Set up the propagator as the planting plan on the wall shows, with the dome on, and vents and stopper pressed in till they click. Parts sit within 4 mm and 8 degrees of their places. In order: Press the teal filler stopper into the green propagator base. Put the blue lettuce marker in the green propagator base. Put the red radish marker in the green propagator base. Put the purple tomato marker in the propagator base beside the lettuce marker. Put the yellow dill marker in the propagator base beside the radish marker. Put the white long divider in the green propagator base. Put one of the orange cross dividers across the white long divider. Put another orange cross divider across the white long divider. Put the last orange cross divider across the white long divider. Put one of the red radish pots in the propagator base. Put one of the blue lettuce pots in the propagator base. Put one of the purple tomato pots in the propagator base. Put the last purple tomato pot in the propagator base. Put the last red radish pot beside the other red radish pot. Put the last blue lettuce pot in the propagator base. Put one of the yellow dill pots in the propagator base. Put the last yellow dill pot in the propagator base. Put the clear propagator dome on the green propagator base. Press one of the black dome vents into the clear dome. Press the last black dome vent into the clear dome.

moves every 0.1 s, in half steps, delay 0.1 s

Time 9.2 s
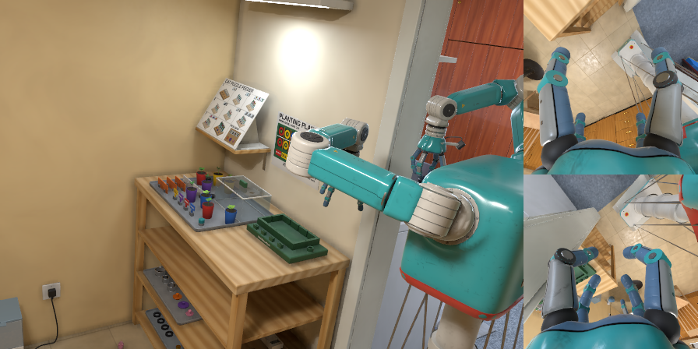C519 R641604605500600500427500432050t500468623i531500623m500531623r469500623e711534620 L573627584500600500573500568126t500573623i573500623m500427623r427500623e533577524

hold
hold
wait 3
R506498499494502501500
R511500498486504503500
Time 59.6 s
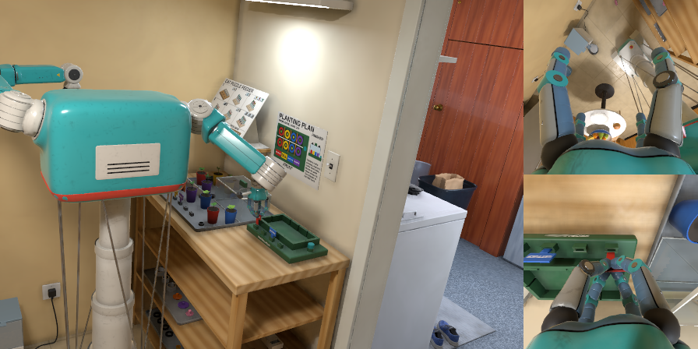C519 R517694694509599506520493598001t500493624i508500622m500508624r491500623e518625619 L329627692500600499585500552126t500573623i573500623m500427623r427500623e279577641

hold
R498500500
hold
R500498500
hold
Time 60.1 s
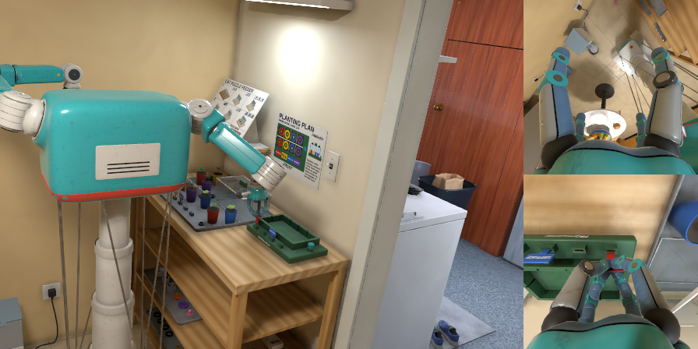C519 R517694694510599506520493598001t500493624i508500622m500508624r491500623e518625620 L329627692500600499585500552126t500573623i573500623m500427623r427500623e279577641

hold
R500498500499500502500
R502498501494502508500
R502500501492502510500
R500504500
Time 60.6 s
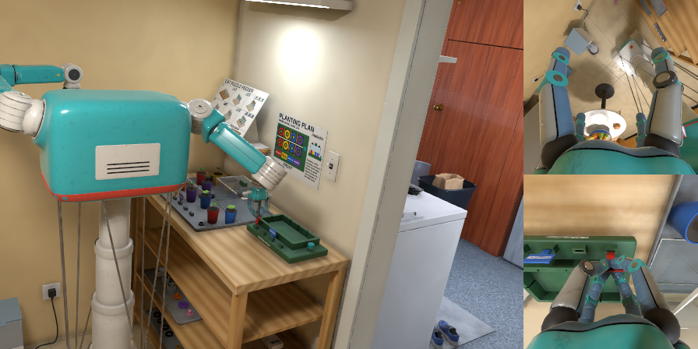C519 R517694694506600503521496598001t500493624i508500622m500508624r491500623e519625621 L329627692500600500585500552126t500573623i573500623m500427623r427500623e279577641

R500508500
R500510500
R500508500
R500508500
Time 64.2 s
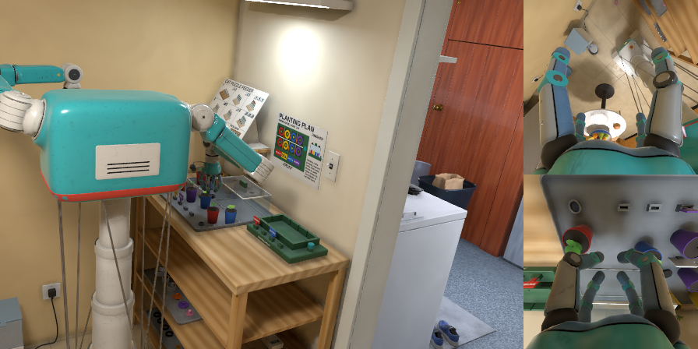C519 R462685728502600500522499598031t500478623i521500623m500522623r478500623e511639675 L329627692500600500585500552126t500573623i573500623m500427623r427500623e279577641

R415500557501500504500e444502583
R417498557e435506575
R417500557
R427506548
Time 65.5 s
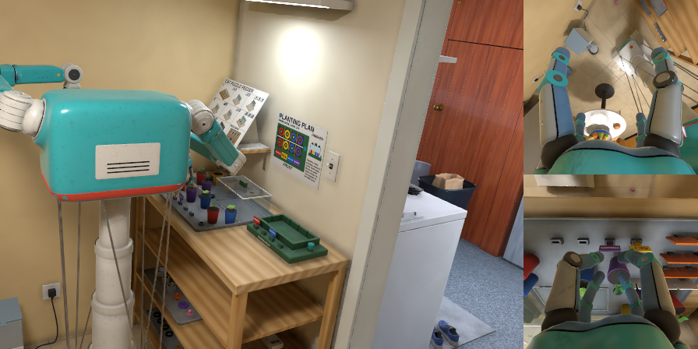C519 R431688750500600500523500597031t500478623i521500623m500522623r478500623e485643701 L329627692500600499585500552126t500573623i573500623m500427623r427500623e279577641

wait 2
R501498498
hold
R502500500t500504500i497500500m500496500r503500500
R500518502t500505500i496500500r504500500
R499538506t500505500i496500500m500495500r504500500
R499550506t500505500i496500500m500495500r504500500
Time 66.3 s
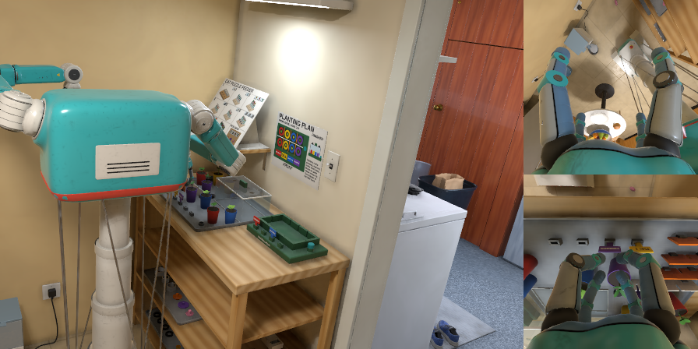C519 R432691750500600500523500597024t500482623i519500623m500519623r480500623e485643701 L329627692500600499585500552126t500573623i573500623m500427623r427500623e279577641

R499554504500502500500t500505500i496500500m500495500r504500500
R500550500t500505500i496500500m500495500r504500500
R500538498t500505500i495500500m500495500r505500500
R500520498t500505500i495500500m500495500r505500500
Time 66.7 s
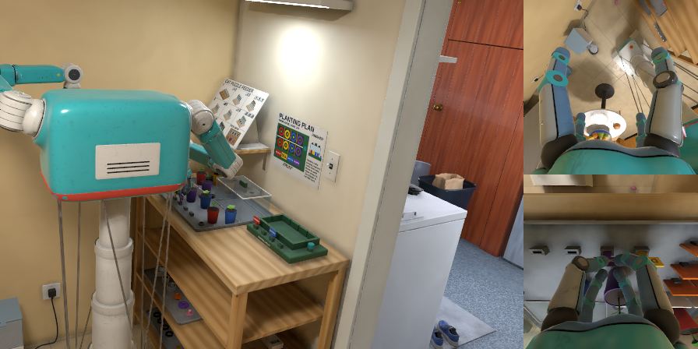C519 R431703751501600500524500597013t500488623i515500623m500514623r485500623e482646699 L329627692500600499585500552126t500573623i573500623m500427623r427500623e279577641

Rt500505500i495500500m500495500r505500500
Rt500505500i495500500m500495500r505500500
Rt500500499i495500500m500498500r505500500
R502494500t500499499i494500499m500499499r500500499
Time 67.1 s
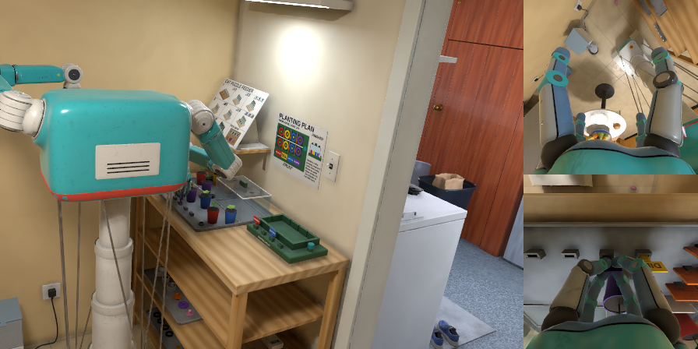C519 R431704751500600500524500597005t500492624i510500624m500511624r489500624e481647699 L329627692500600499585500552126t500573623i573500623m500427623r427500623e279577641

R502474500t500505497i495500497m500493496r505500497
R504448499t500510496i490500494m500487493r511500494
R515426492t500514493i485500490m500482490r517500490
R529416485i484500490m500482490r517500490
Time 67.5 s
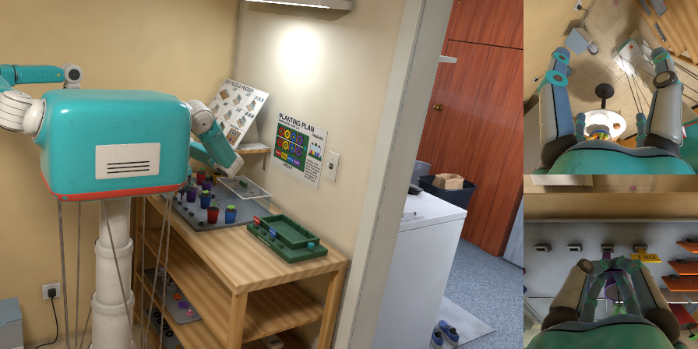C519 R432697751500600500524500597003t500493623i508500623m500509623r490500623e483646699 L329627692500600499585500552126t500573623i573500623m500427623r427500623e279577641

R553426473m500483490
R575442460501500498500r515500491
R587458451e589456460
R588468444501500498500e594440455
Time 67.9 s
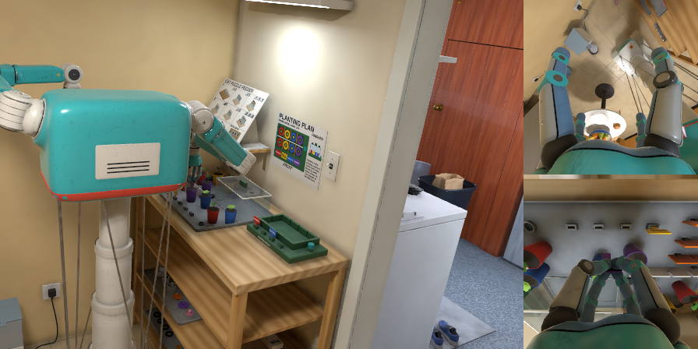C519 R444683744501600501523498597002t500493623i508500623m500508623r491500623e494640696 L329627692500600499585500552126t500573623i573500623m500427623r427500623e279577641

R586478439
R583482435500498498500
R580486430501498496500
R579488426
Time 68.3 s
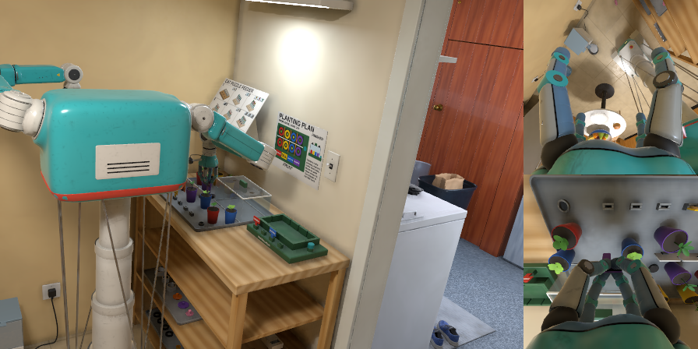C519 R463678731503600502522497597002t500493623i508500623m500508623r491500623e513629683 L329627692500600499585500552126t500573623i573500623m500427623r427500623e279577641

R576492422501500498500
R572496421501500498500
R569498418501502496500e527482387
R567500416e517484381
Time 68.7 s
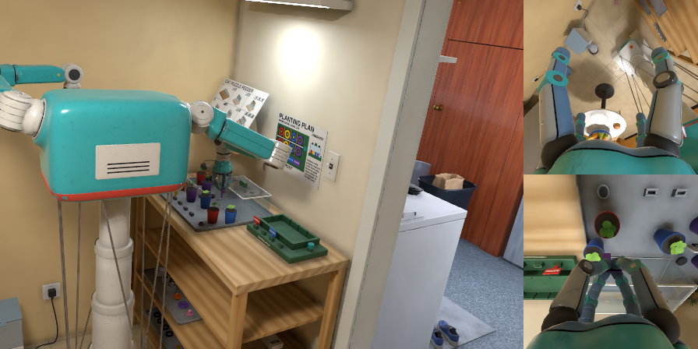C519 R479678714505600504522495598002t500493623i508500623m500508623r491500623e525620662 L329627692500600499585500552126t500573623i573500623m500427623r427500623e279577641

R566506413501500496500
R564508413
R562510415501500498500e479488369
R563512417501500498500e454514359
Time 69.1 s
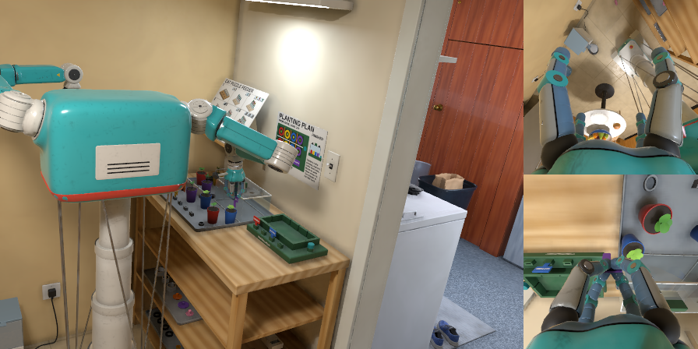C519 R493679696507600504522494597002t500493623i508500623m500508623r491500623e528614636 L329627692500600499585500552126t500573623i573500623m500427623r427500623e279577641

R565514417501500496500e435524363
R567516418e426520378
R572518423501498496500e418524396
R576518431e415532417
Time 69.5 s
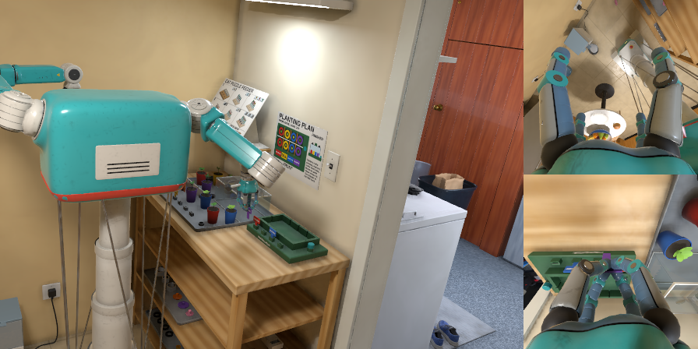C519 R508683678508599506521493597002t500493623i508500623m500508623r491500623e515617607 L329627692500600499585500552126t500573623i573500623m500427623r427500623e279577641

R581518436499500496500i484499490r515499492e423534442
R587520442501500496500i484499490r515499492e436534466
R591522450i484499490m500484491r515499492e449542485
R589524459500498498500i484499490r515499491e462550505
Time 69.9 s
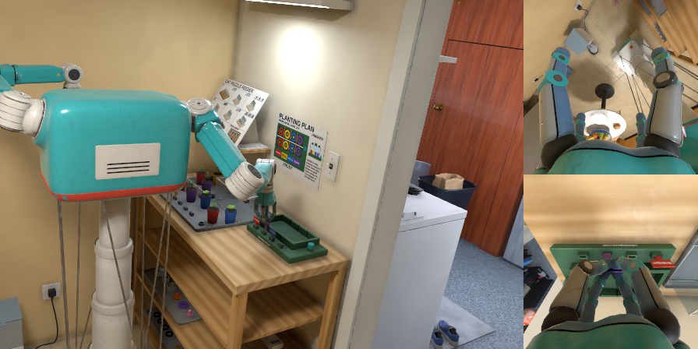C519 R526688665511599507521491597002t500493623i508500623m500508623r491500623e499624593 L329627692500600499585500552126t500573623i573500623m500427623r427500623e279577641

R571528471i484499490r515499491e472552519
R549530480i484499490r515499491e479548523
R524518490i484498490r515498491e487530515
Ri484498490r515498491
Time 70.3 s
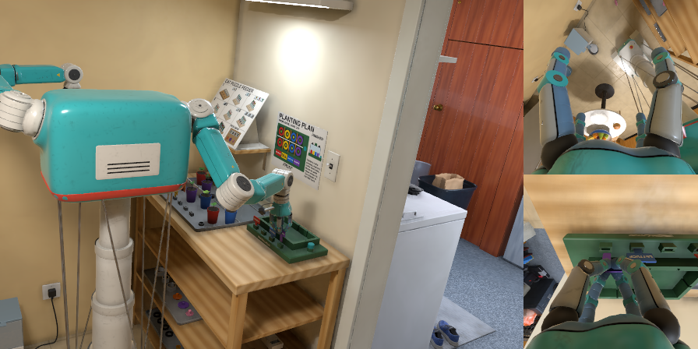C519 R540694659511599507520491598002t500493623i508500623m500508623r491500623e492634595 L329627692500600499585500552126t500573623i573500623m500427623r427500623e279577641

Ri484498490r515498491
R500498500i484498490r515498491
Ri484498490r515498491
Ri484498490r515498491
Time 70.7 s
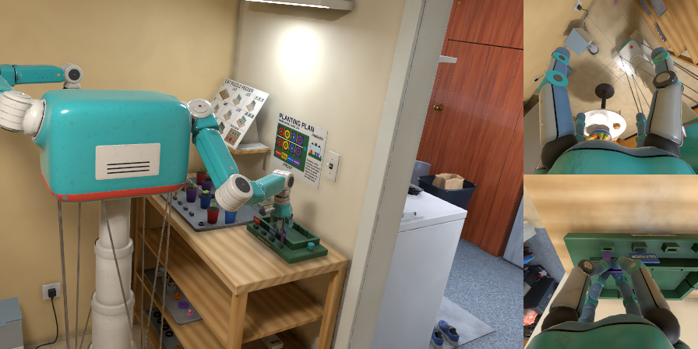C519 R540694659511599507520491598002t500493623i508500623m500508623r491500623e491636596 L329627692500600500585500552126t500573623i573500623m500427623r427500623e279577641

Ri484498490r515498491
R499498502i484498490r515498491
Ri484498490r515498491
Ri484498490r515498491
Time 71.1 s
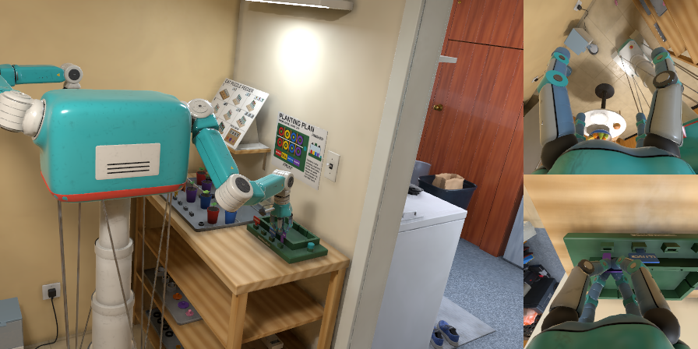C519 R540694659512599507520491598002t500493623i508500623m500508623r491500623e491636596 L329627692500600500585500552126t500573623i573500623m500427623r427500623e279577641

Ri484498490r515498491
Ri484498490r515498491
R501498498499500506500i484498490r515498491e504504507
R503498495496500519500i484498490r515498491e511512520
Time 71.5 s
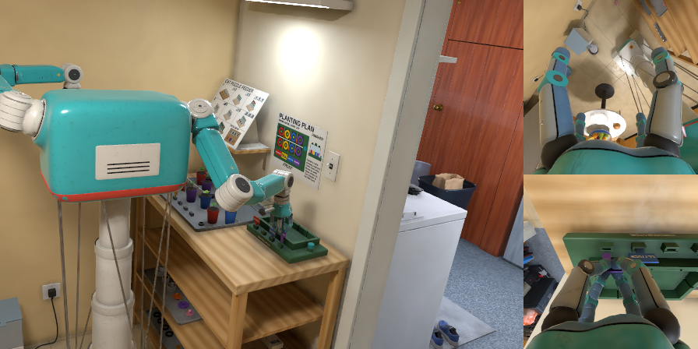C519 R540694659511599507520491598002t500493623i508500623m500508623r491500623e491636596 L329627692500600499585500552126t500573623i573500623m500427623r427500623e279577641

R503502495495500522500i484498490r515498491
R501506498i484498490r515498491
R501508498i484498490r515498491
R500508498i484498490r515498491e493510506
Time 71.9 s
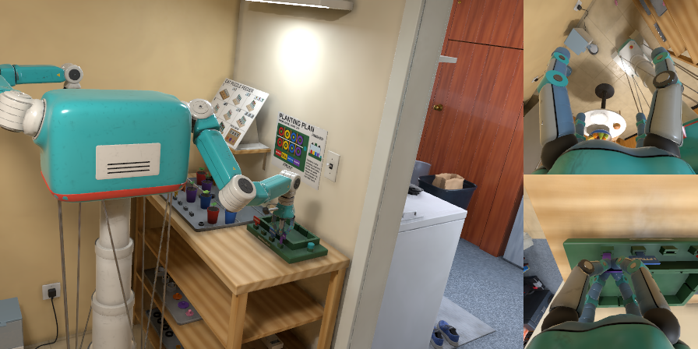C519 R540695659500600504521496598002t500493623i508500623m500508623r491500623e494637599 L329627692500600499585500552126t500573623i573500623m500427623r427500623e279577641

R500508500i484498490r515498491
R500510500i484498490r515497491
R500510500i484497490r515497491
R500510500i484497490r515497491
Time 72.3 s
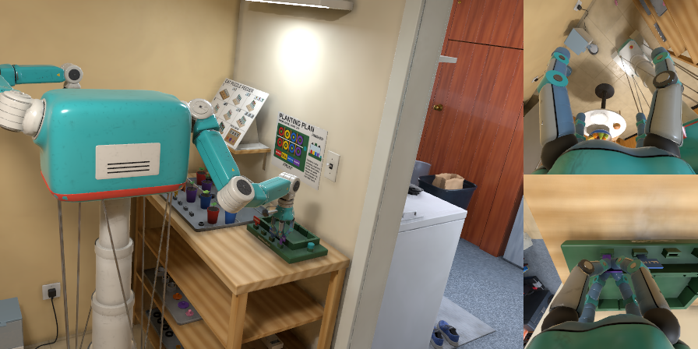C519 R540697659500600504521496598002t500493623i508500623m500508623r491500623e493639600 L329627692500600499585500552126t500573623i573500623m500427623r427500623e279577641

R500510500500500502500i484497490r515497491
Ri484497490r515497491
R500498500500500500500i484497490r515497491
Ri484497490r515497491
Ri484497490r515497491
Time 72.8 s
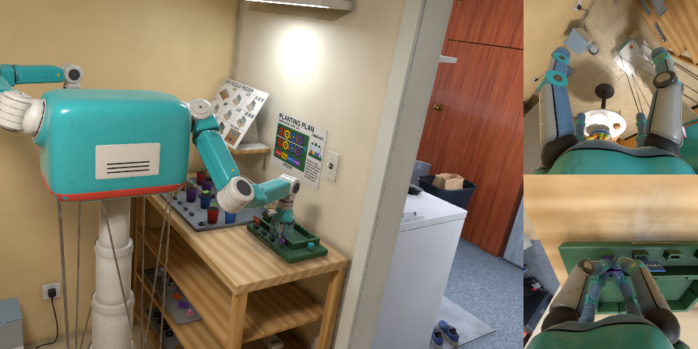C519 R540699659500600505521496598002t500493623i508500623m500508623r491500623e493639601 L329627692500600499585500552126t500573623i573500623m500427623r427500623e279577641

Ri484497490r515497491
Ri484497490r515497491
Ri484497490r515497491
Rt500511494i485498490m500485491r514498491
R500500498t500505497i492499495m500493496r507499496
Rt500499500i501500500m500501500r499500500
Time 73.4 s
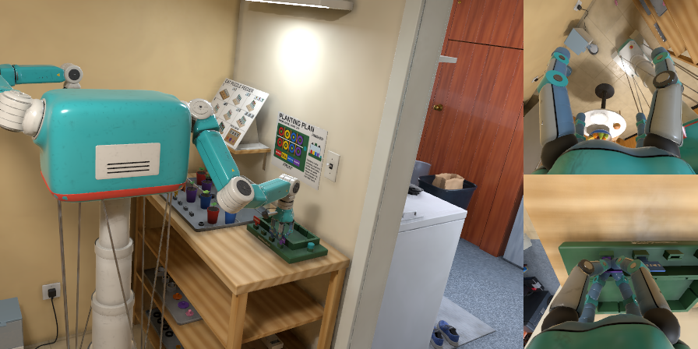C519 R540699659500600505521496598002t500493623i508500623m500508623r491500623e493639601 L329627692500600499585500552126t500573623i573500623m500427623r427500623e279577641

Rt500498500i502500500m500502500r499500500
Rt500497500i503500500m500503500r497500500
Rt500496500i503500500m500503500r497500500
Rt500491500i509500500m500509500r491500500
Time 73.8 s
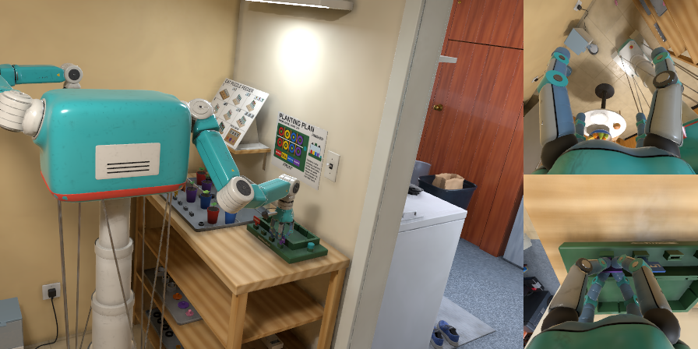C519 R540699659500600505521496598008t500490623i510500623m500511623r489500623e492639601 L329627692500600499585500552126t500573623i573500623m500427623r427500623e279577641

R500496500t500488500i512500500m500511500r488500500
Rt500491500i509500500m500509500r491500500
R502482500m500505500r495500500
R502460500
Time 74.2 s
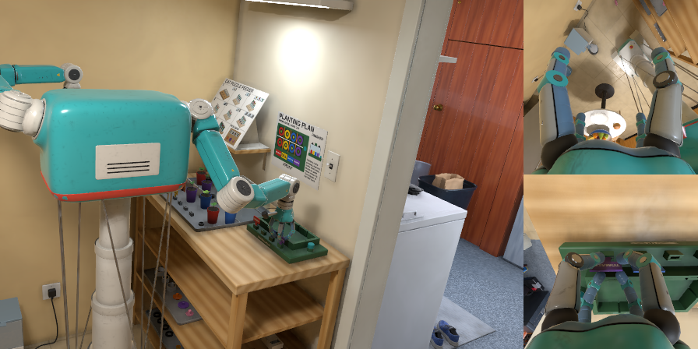C519 R540699659500600505521496598028t500479623i520500623m500521623r479500623e492639601 L329627692500600499585500552126t500573623i573500623m500427623r427500623e279577641

R485448514
R459450536
R439462555
R428476568
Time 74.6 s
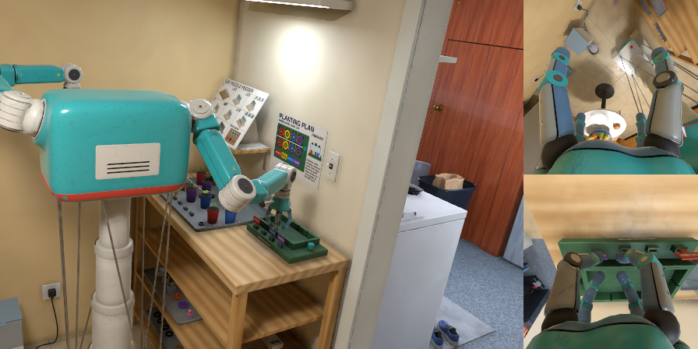C519 R536690662500600505521496598030t500478623i521500623m500522623r478500623e494637600 L329627691500600500585500552126t500573623i573500623m500427623r427500623e279577641

R422484572
R420490572500502500500e498540546
R420490572e502538553
R419490575e526516551
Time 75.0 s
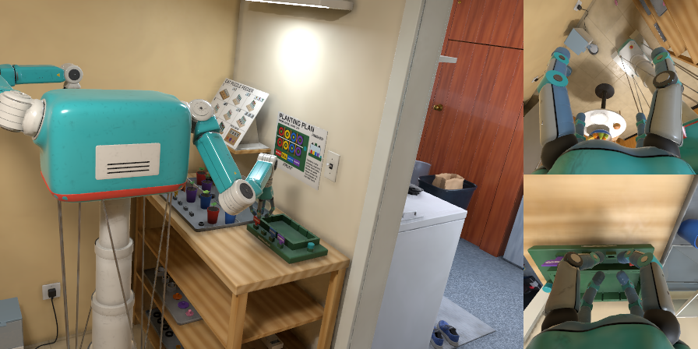C519 R517686679500600504521496598030t500478623i521500623m500522623r478500623e494643607 L329627692500600500585500552126t500573623i573500623m500427623r427500623e279577641

R420492572e549492552
R420496572e558486562
R420496572499500502500e557486577
R418496571e554486590
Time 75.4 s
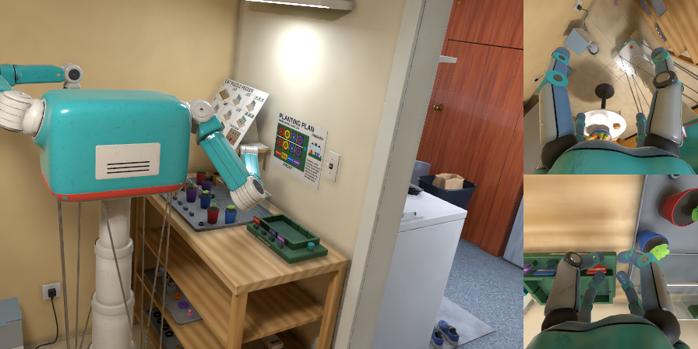C519 R499685695501600503521497598030t500478623i521500623m500522623r478500623e503644619 L329627692500600500585500552126t500573623i573500623m500427623r427500623e279577641

R418496571e549486602
R420496572e541484612
R420496572e528480621
R420496570e512482622
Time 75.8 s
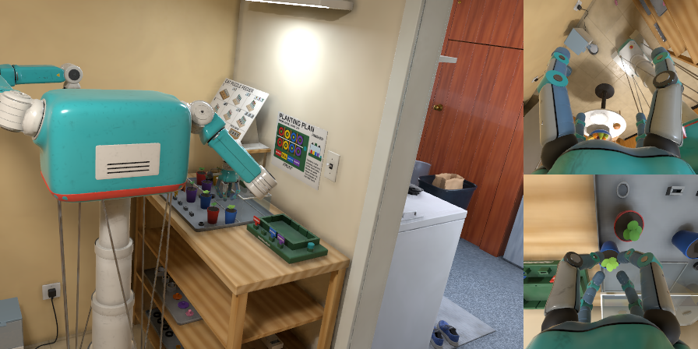C519 R482684711501600502521497598030t500478623i521500623m500522623r478500623e513641642 L329627692500600500585500552126t500573623i573500623m500427623r427500623e279577641

R420498570499500502500e489498620
R418498571e476502615
R418496571e460508608
R418496571500500500500e453502606
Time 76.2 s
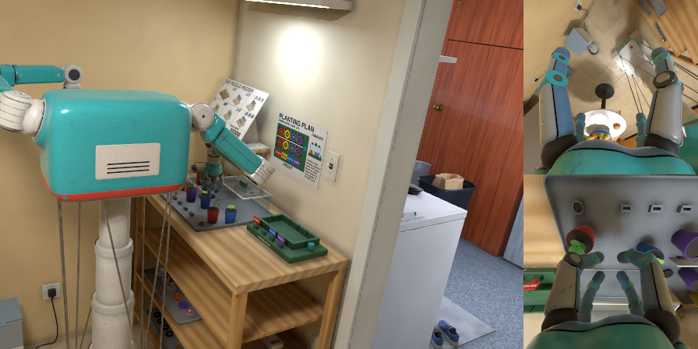C519 R464684727500600502522498598030t500478623i521500623m500522623r478500623e512639668 L329627692500600500585500552126t500573623i573500623m500427623r427500623e279577641

R418498571498500500500e446500601
R420498570e435506589
R420498570
R418498571
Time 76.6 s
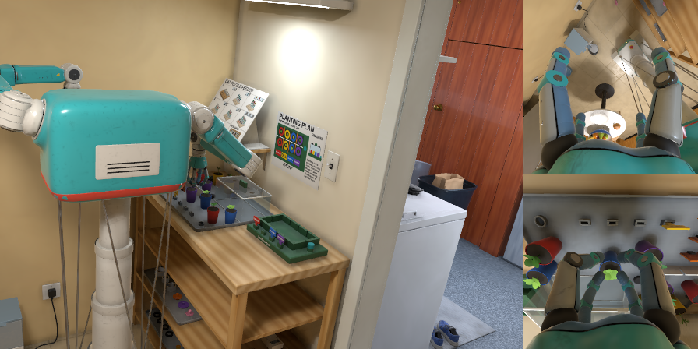C519 R446684742500600500522500597030t500478623i521500623m500522623r478500623e500640690 L329627692500600500585500552126t500573623i573500623m500427623r427500623e279577641

R418500571
R420502568500500500500
R432510559
R450520542
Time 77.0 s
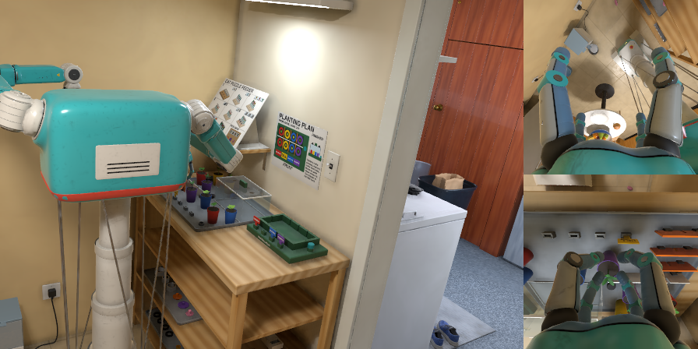C519 R429685758500600500523500597030t500478623i521500623m500522623r478500623e481641705 L329627692500600500585500552126t500573623i573500623m500427623r427500623e279577641

R471518523
hold
R500498500
hold
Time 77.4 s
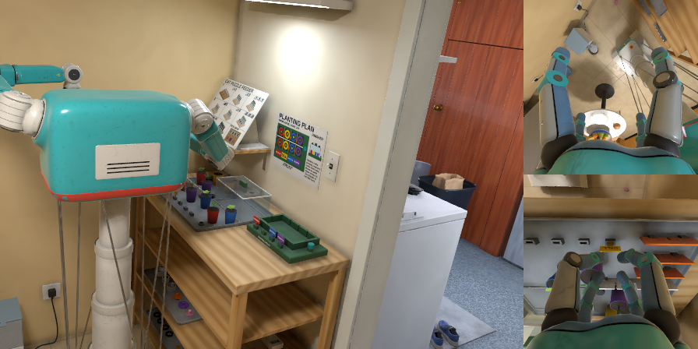C519 R423688763500600500523500597030t500478623i521500623m500522623r478500623e472641709 L329627692500600499585500552126t500573623i573500623m500427623r427500623e279577641

hold
hold
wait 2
R501496496
hold
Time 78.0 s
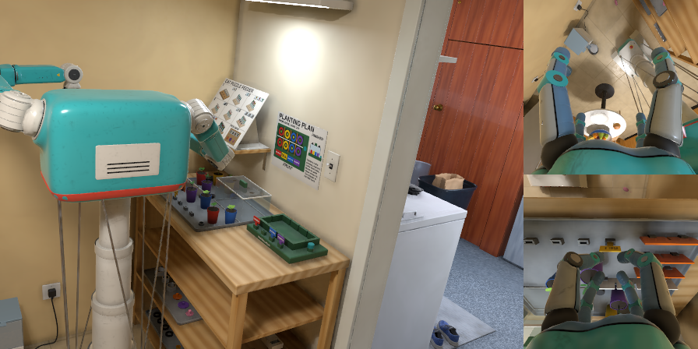C519 R423688763500600500523500597030t500478623i521500623m500522623r478500623e472641709 L329627692500600499585500552126t500573623i573500623m500427623r427500623e279577641

R501498498
hold
R502502500t500505500i496500500m500495500r504500500
R501520504
R500538508500502500500t500505500i496500500m500495500r504500500
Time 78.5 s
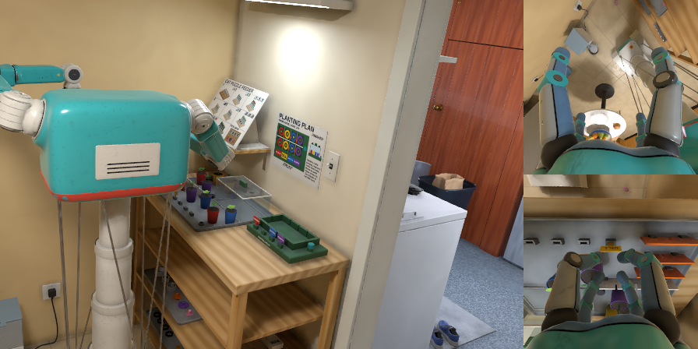C519 R423688763500600500523500597029t500479623i521500623m500521623r478500623e473641709 L329627692500600499585500552126t500573623i573500623m500427623r427500623e279577641

R500550508t500505500i495500500m500494500r504500500
R499554506t500505500i495500500m500494500r504500500
R500548502t500505500i495500500m500494500r504500500
R502536500t500505500i495500500m500494500r505500500
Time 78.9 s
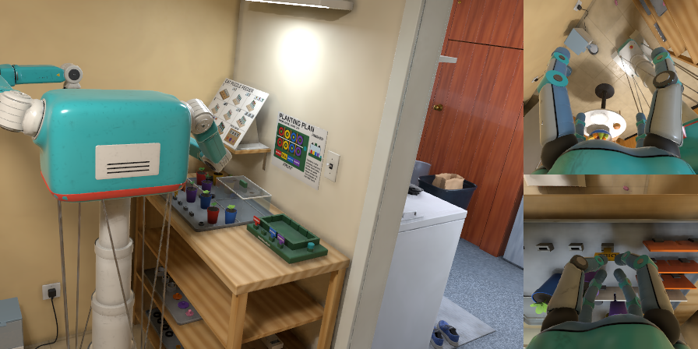C519 R423699765500600500524500597015t500486623i516500623m500514624r483500623e469644708 L329627692500600499585500552126t500573623i573500623m500427623r427500623e279577641

R501518498t500505500i495500500m500494500r505500500
Rt500505500i495500500m500494500r505500500
Rt500500499i495500500m500499499r505500500
Ri498500500r505500500
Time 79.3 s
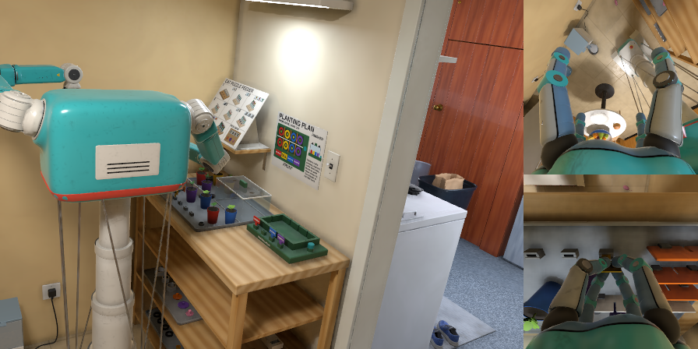C519 R423704765500600500524500597006t500491624i511500624m500510625r488500623e468645707 L329627692500600499585500552126t500573623i573500623m500427623r427500623e279577641

R502492500t500505498i495500498m500492497r504500498
R502470500t500510496i490500494m500486493r509500494
R507446494t500514493i484500489m500480489r514500490
R525434474i483500489m500481488r515500490
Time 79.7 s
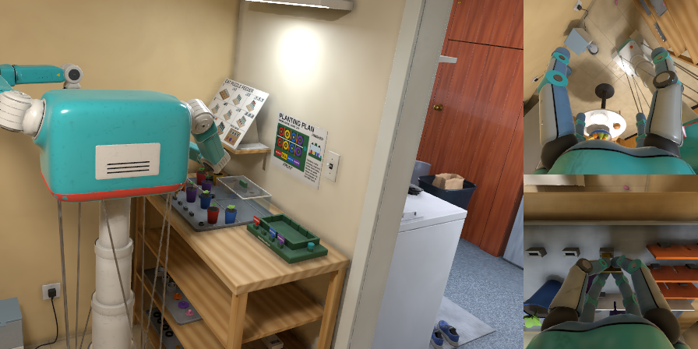C519 R423702765500600500524500597004t500491623i509500624m500508624r491500623e469644708 L329627692500600499585500552126t500573623i573500623m500427623r427500623e279577641

R544434451r514500491
R562442434501500498500
R573454425m500482489
R577464424500500498500e591482450
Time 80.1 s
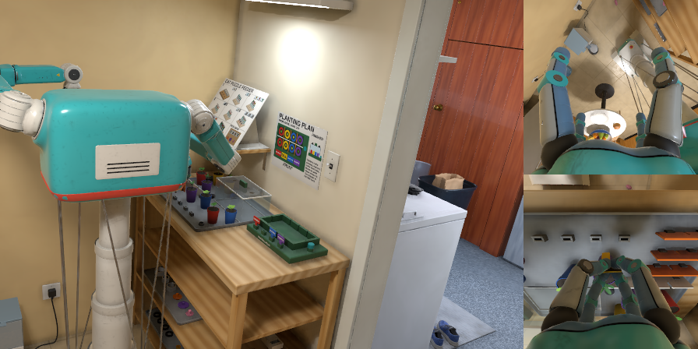C519 R432689756501600501523499597002t500493623i508500623m500508624r491500622e482643703 L329627692500600499585500552126t500573623i573500623m500427623r427500623e279577641

R582468427501500498500e600456454
R584472431501500498500e596452446
R586476430500500498500
R586478430500500498500
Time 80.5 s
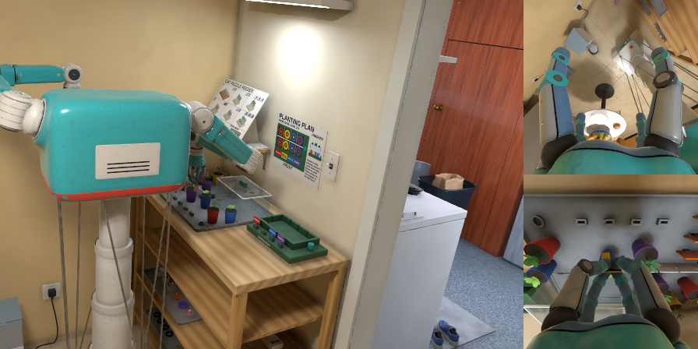C519 R449682740503600503523497597002t500493623i508500623m500508624r492500622e503636691 L329627692500600499585500552126t500573623i573500623m500427623r427500623e279577641

R589480432501500496500
R589484432
R588488428501498496500
R585492424
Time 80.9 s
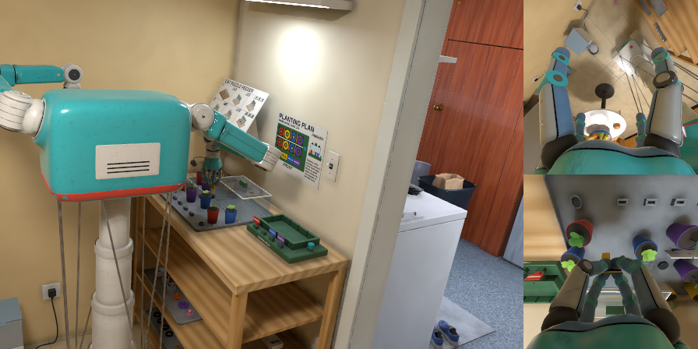C519 R468678725504600503523496597002t500493623i508500623m500507624r492500622e519626673 L329627692500600499585500552126t500573623i573500623m500427623r427500623e279577641

R583494423501500496500e533468385
R582500421e518478377
R582504421501500498500e509470374
R583508425501498496500e495480374
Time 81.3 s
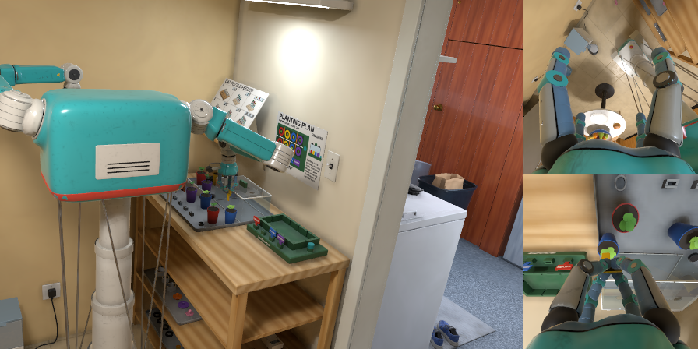C519 R486678708506600504522494597002t500493623i508500623m500507624r492500622e527618648 L329627692500600499585500552126t500573623i573500623m500427623r427500623e279577641

R584514431501498496500e472508373
R588520436501500496500e453528380
R591526442501500496500e443536396
R591534450e440544420
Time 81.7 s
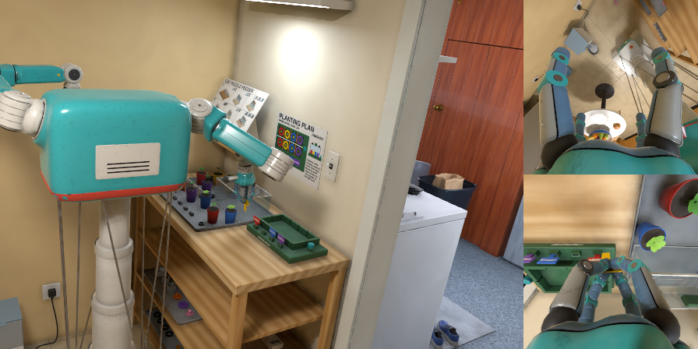C519 R502681695508600505520493598002t500493623i508500623m500507624r492500622e522618621 L329627692500600499585500552126t500573623i573500623m500427623r427500623e279577641

R584542457e440552446
R563548471e444560472
R537544483e455554490
R515526492e475532498
